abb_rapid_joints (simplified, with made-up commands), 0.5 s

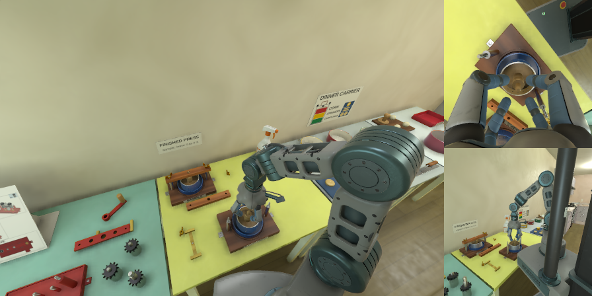R joints 44 -86 7 132 0 41 -72, 389 75 856, 0 0 -100, -41 91 0, 52, tips 0 -36 157, 35 0 158, 0 35 157, -34 0 157. Torso joints 542. Base. Camera 23 166 1520, 74 3 -68, 4 -100 0
MoveAbsJ [44.1,-86.3,7.1,131.8,-0.2,41.1,-72.2], v10, fine, tool0;
g_MoveTo 51.7;
Set_thumb [0.0,-35.8,157.5];
Set_index [34.6,0.0,157.7];
Set_middle [0.0,34.9,157.3];
Set_ring [-34.5,0.0,157.1];
Set_torso [541.9];
Set_base [0.0,0.0,0.0];

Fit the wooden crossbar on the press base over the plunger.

MoveAbsJ [33.6,-79.5,13.3,115.6,0.3,51.3,-88.3], v200, fine, tool0;
g_MoveTo 87.1;
Set_thumb [0.0,-53.1,157.3];
Set_index [53.6,0.0,157.7];
Set_middle [0.0,53.4,157.1];
Set_ring [-53.0,0.0,157.0];
